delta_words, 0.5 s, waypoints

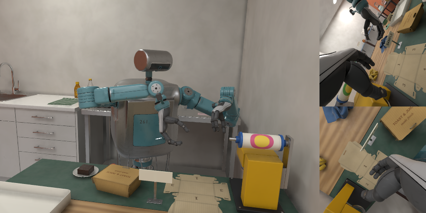R 99 299 920, 84 43 -34, -43 90 8, 47, tips 15 16 124, 21 78 125, 4 77 125. L 287 307 1061, 6 90 -42, 63 29 72, 70, tips 15 -4 124, 21 -89 126, 4 -89 125. Base. Camera 545, 1 19 98, 100 -3 0

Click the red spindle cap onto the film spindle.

R left 135 down 35 away 94 tipaway 9 cw 16 tipleft 27 open 1t500499500i500501500m500500500 L right 0 tipaway 0 open 1t500500500i500500500 B500500500
